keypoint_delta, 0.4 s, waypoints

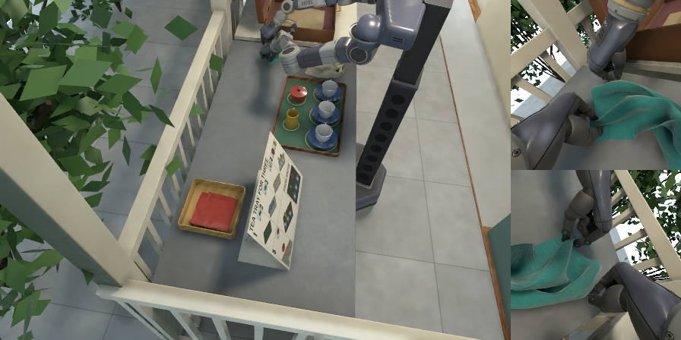R 65 1254 1749, -13 98 16, -81 -1 -59, 0, tips 14 41 125, 16 53 126, 6 44 65, -10 40 58, -21 40 52. L 80 1254 1622, 9 99 11, 77 0 -64, 0, tips 15 -40 124, 16 -54 125, 7 -45 63, -10 -43 56, -22 -42 51. Base. Camera 1270, 0 82 57, 100 0 0

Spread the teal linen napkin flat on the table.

R499483499500500500500500500t501507498i501491497m500501500r499502499l500501499 L498484497503499498496499503t500494498i502508497r500501500l501500501 B500500500
